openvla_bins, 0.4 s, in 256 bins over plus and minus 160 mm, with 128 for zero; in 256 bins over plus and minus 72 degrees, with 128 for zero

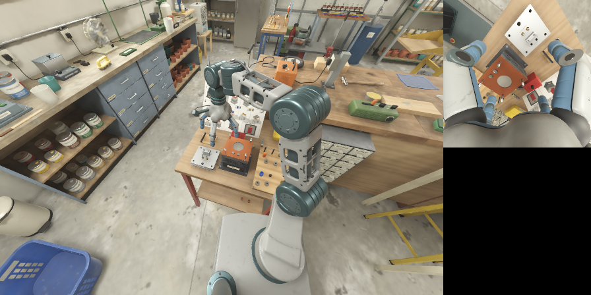R -13 -82 692, -1 61 80, 31 -75 58, 149, tips 0 -84 157, 84 0 158, 0 84 158, -84 0 158. Base. Camera 749, 0 -60 -80

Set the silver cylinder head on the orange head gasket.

78 164 183 128 128 128 233 128 129 128 128 128 128 128 127 128 129 128 128 128 128 128
